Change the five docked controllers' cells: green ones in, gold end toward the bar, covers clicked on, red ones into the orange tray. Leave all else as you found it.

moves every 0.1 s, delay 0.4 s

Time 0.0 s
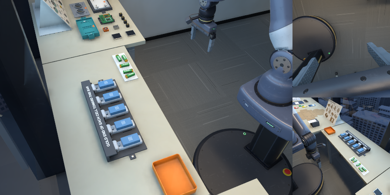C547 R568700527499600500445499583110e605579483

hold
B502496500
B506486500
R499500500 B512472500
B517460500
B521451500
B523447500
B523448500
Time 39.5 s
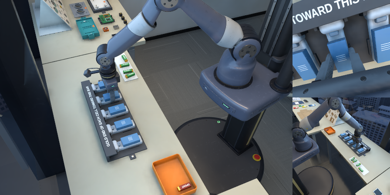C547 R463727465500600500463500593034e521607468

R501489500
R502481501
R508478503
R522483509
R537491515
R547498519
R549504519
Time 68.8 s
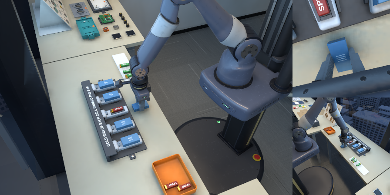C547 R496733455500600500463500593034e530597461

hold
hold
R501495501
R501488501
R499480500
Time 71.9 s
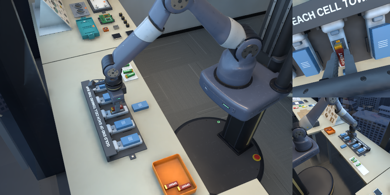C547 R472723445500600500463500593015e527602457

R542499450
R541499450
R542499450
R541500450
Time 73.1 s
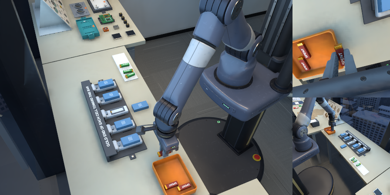C547 R522719385500600500463500593015e555594424

R501501500
hold
R500499501
hold
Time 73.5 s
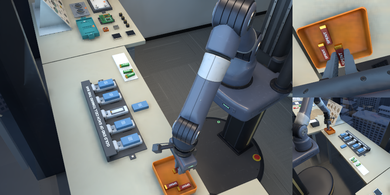C547 R533721371500600501463499593015e561597415

hold
hold
R499499502
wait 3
R499506501
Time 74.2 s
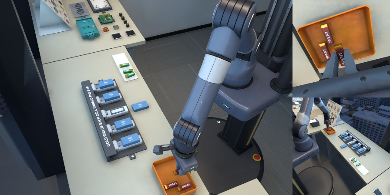C547 R534722371500600500463500593015e561597415

R498514501
R499518501
R500518500
R500514501
R500508501
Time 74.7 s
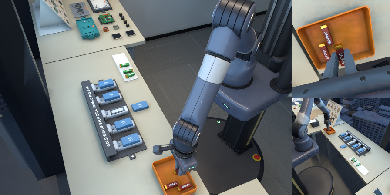C547 R533723371500600500463500593015e560598415

hold
hold
hold
R500499501500500500510
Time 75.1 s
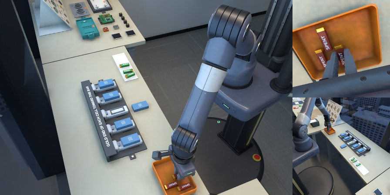C547 R533730371500600500463500593015e558603411

R500499501500500500507
hold
hold
R500495501
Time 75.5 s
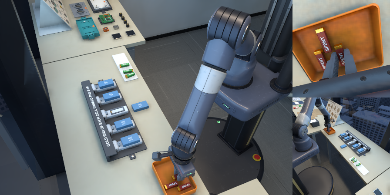C547 R533731371500600500463500593015e558603411

R500486501
R499478505
R497474512
R491478526500500500505
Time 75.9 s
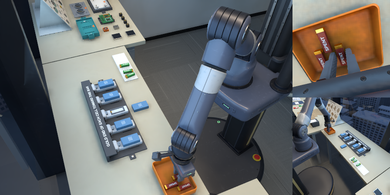C547 R533731371500600500463500593022e558603411

R485487543
R480495555
R479498559
R479499559
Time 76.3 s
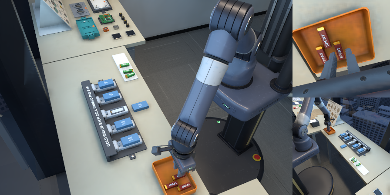C547 R532725372500600500463500593022e559598415

R479499560500501500500
R478500561
R479500559
R479500559
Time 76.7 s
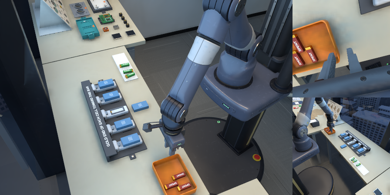C547 R525720391500600500463500593027e555591427

R479499560501501500500
R478499559
R478500560500501500500
R478500560
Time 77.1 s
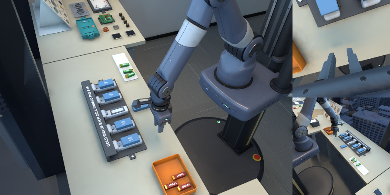C547 R514720419500600499464501593027e548588441

R478500559
R478500559
R479500558501501500500
R478500559
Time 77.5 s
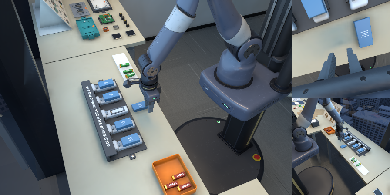C547 R505720445500600499465501594027e542587457

R478500559
R478500559
R478500559
R478500559500501500500
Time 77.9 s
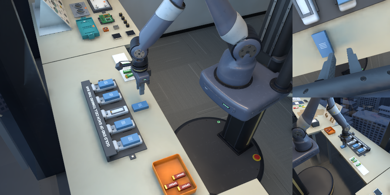C547 R496720467500600499465501594027e537589472

R478500559
R480503555
R482507550
R487512536
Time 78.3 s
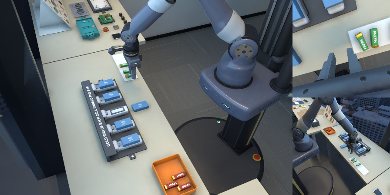C547 R485720496500600500466500594027e533594486

R493515519
R498512506
R500505500501501501500
hold
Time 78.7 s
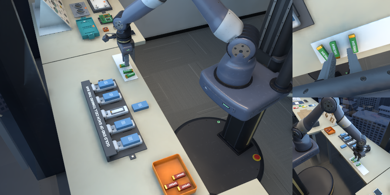C547 R476722520501600499467501594027e530602499

hold
hold
hold
hold
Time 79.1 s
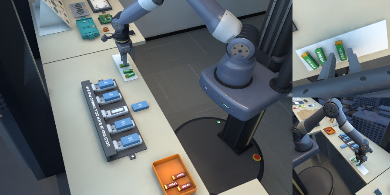C547 R474727525500600500467500594027e527607502

R502499499
hold
R501499499
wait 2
R500504500
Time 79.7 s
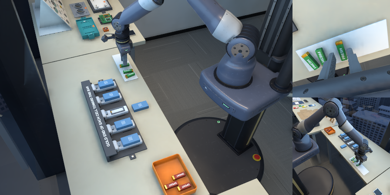C547 R474726525500600500467500595027e527607502

R500508501
R501510501
R501509500
R500506500
R500503500500500500483
hold
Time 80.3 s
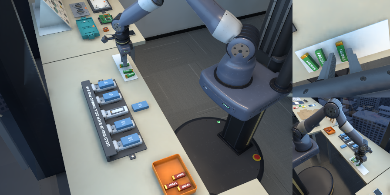C547 R474728525500600500467500595027e527608502

hold
hold
R501498499
R501491499
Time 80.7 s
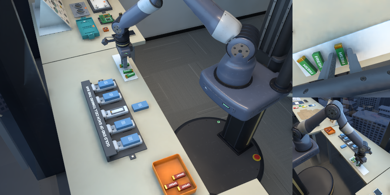C547 R474731525500600500467500595027e525610503

R501482499
R500474494
R499471485
R499479468
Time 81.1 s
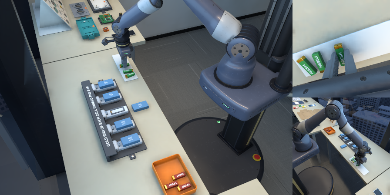C547 R474731525500600500468500595015e525610503

R499489452
R498496443500499500500
R498499441
R498500441500499500500
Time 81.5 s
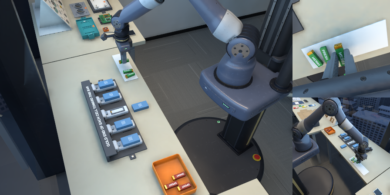C547 R474723523500600500467500595015e529603500

R498499441500498500500
R498499440
R498499441499499500500
R498499441499499500500
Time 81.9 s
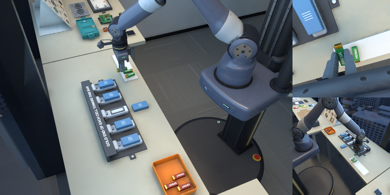C547 R473719499500600500467500594015e529599487

R498500442499498500500
R498501446
R499503454500499500500
R499505468
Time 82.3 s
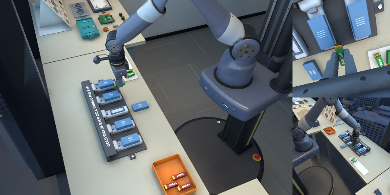C547 R473719476500600501465499594015e528598473

R500507483
R501505494
hold
hold
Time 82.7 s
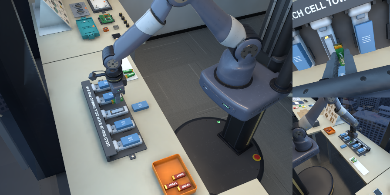C547 R472719452500600500463500593015e528600460

R500499501
hold
hold
hold
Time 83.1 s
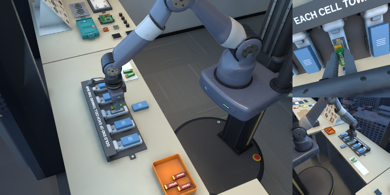C547 R472722445500600500463500593015e527601457

R501499502
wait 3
R501505500
R501509499
R501509499
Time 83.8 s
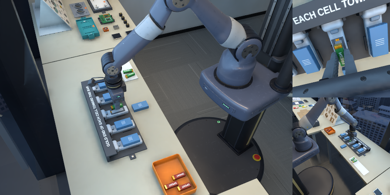C547 R472722446500600500463500593015e527601458

R501506500
R501505501
R500504501
hold
hold
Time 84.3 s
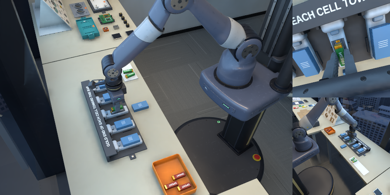C547 R472725445500600500463500593015e526603457

hold
R501500500500500501510
R501498500500500501509
R502493500
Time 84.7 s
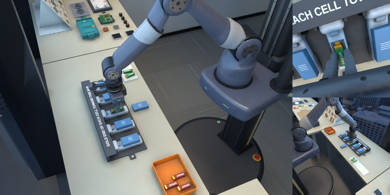C547 R472727445500600500463500593015e525604457

R504486502
R514484506
R526487511500500500523
R539492515
R546498518
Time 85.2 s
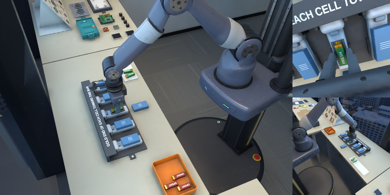C547 R472726445499600500463500593024e525603457

R542506517
R532513513
R518515507500500499500
R507514503
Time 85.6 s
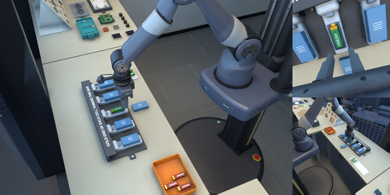C547 R482720449499600500463500593037e532595460

R502508501
hold
hold
hold
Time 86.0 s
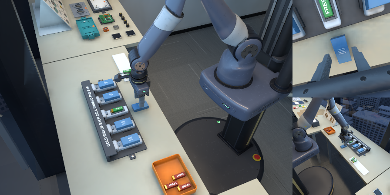C547 R496725455499600500463500593047e535592462

R500503500
R500508500
R501512501
R501514501
R501510500
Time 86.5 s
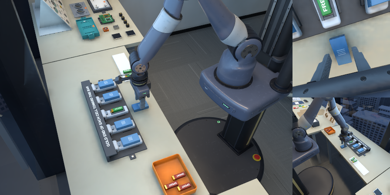C547 R496727455500600500463500593047e533594462

R500504500
hold
hold
R501500500499501500477
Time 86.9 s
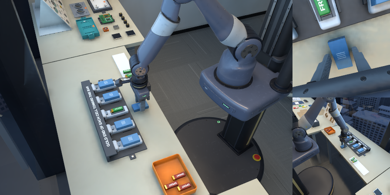C547 R496732455500600500463500593047e530597461

hold
R500499501500500500500
R500499501
hold
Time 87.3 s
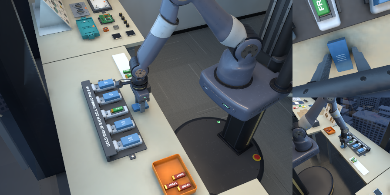C547 R496733455500600500463500593047e529598461

R501500500
R501498500
R501491500
R500482500
R497473499
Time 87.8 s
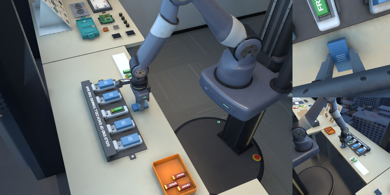C547 R496733455500600500463500593034e529598461

R492469497
R477476491
R462487485
R454496482
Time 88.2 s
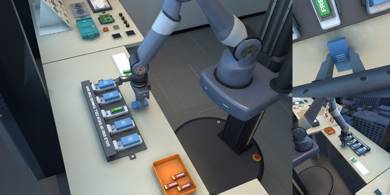C547 R496728455500600500463500593034e532595462

R457501483
R469504488
R482505493
R492503497
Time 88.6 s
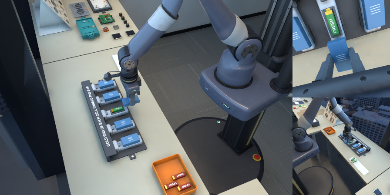C547 R484719450500600500463500593034e534593461

hold
hold
hold
R501505501
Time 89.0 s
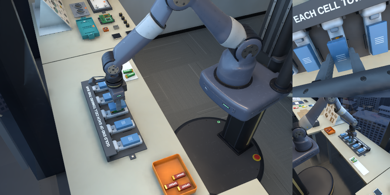C547 R472721446500600500463500593034e528600458

R502510501
R501511501
R501509500
R501508500
R501508500
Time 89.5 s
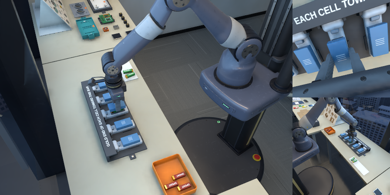C547 R472721445500600500463500593034e527601458

R501508500
R501511500
R501513501
R501514501
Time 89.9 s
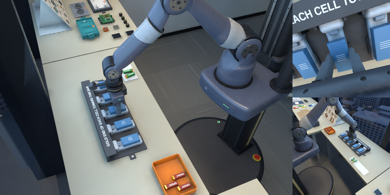C547 R472727446500600500463500593034e525604457

hold
R501513501
R501508500
R501502500
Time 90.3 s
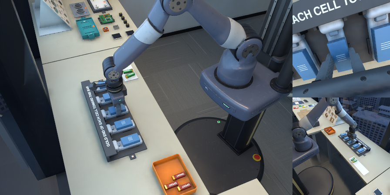C547 R472727445500600499463500593034e524604457

R501501501
hold
hold
R501499500500500500500
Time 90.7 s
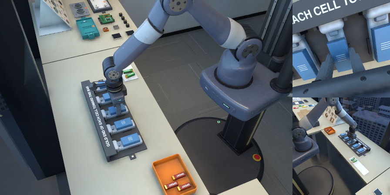C547 R472727445500600499463500593034e524604457

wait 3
R500500501500500500513
hold
hold
R501499500
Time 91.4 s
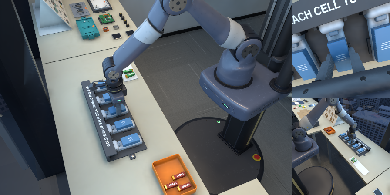C547 R472727445500600499463501593034e525604457

R501496500
R501490500
R503485496
R507484485
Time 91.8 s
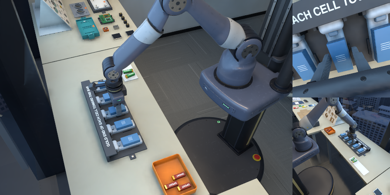C547 R472727446500600499463501593047e524604457

R512487473
R515493462501499500500
R516500460
R512506470
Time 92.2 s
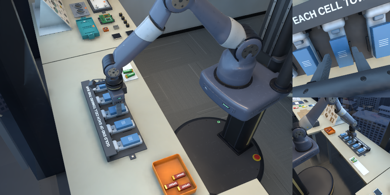C547 R472723444500600499463501593047e526602457

R507510484
R503514494
R501513499
R501508500
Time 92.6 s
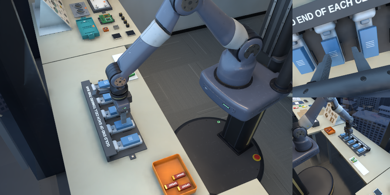C547 R479721428500600500462499593047e531600449

R501503501
hold
hold
R500499500500500500477
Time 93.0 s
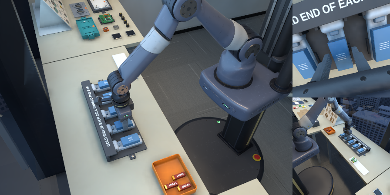C547 R480726426500600500463500593047e529603446

hold
hold
hold
hold
hold
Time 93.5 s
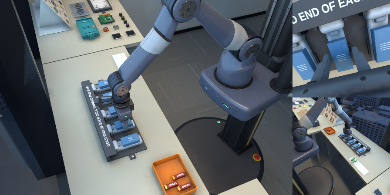C547 R480727426500600500463500593047e529603445

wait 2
R501495501
R501489501
R503482502499500501500
R508479504
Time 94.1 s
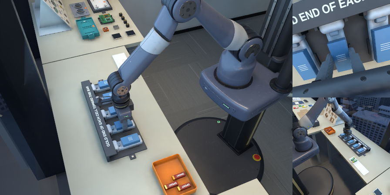C547 R480727425500600500462500593034e529603445

R522483509
R538491515
R548499519
R547504519
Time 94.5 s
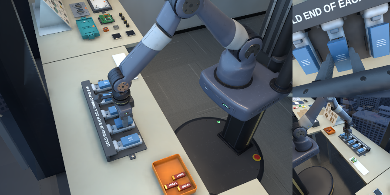C547 R480722426499600500462500593034e531600446

R534515514
R520525508
R508528503
R503524501
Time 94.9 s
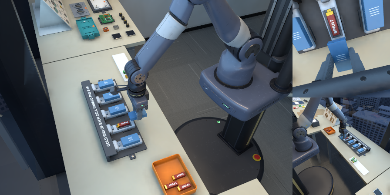C547 R494719432499600499462500593034e539591450

R501516500
R501509500
R500504501
R500501501
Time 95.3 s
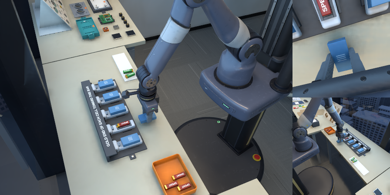C547 R504728436500600500463500593034e537593449

hold
hold
R501499500500500500511
R500498500
